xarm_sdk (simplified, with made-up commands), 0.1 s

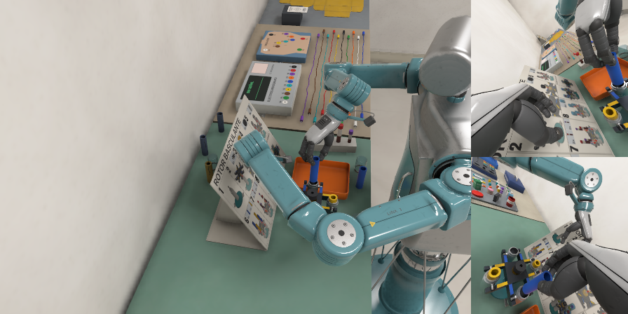R 400 51 215, 2 7 -100, 79 61 6, 16, tips 15 31 124, 23 61 125, 6 62 125. L 559 127 212, -1 -6 -100, -31 95 -5, 30, tips 15 -24 124, 24 -69 126, 7 -69 126. Base. Camera 376 916 1020, 22 -70 -68, -97 -25 -6
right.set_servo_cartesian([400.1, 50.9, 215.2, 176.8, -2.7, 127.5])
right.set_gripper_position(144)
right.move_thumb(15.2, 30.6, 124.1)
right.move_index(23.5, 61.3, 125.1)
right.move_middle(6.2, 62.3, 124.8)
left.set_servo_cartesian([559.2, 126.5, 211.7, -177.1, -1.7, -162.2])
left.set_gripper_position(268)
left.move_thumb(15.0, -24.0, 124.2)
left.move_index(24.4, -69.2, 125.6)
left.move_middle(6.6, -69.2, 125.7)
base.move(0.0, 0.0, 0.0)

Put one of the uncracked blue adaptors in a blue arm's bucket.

right.set_servo_cartesian([399.7, 52.1, 211.2, 178.3, -0.6, 127.5])
right.set_gripper_position(11)
right.move_thumb(16.2, 42.6, 120.7)
right.move_index(22.5, 56.0, 123.3)
right.move_middle(6.0, 56.2, 122.2)
left.set_servo_cartesian([559.3, 126.7, 211.7, -177.1, -1.7, -162.2])
left.set_gripper_position(272)
left.move_thumb(15.1, -23.2, 124.2)
left.move_index(24.4, -69.3, 125.6)
left.move_middle(6.5, -69.3, 125.6)
